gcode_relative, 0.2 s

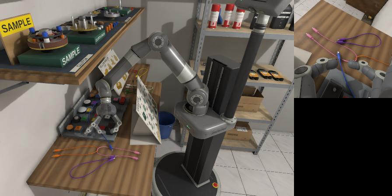R 601 -82 959, 17 59 -79, 99 -11 12, 22, tips 0 -24 158, 30 125 157, 0 22 160, -30 123 159. Base. Camera 728 691 1714, -36 -75 -56, -91 42 2

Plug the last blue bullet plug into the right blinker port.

G91 G1 X-1.7 Y-0.3 Z-24.2 A-3.8 B-0.3 C10.9 S22.4
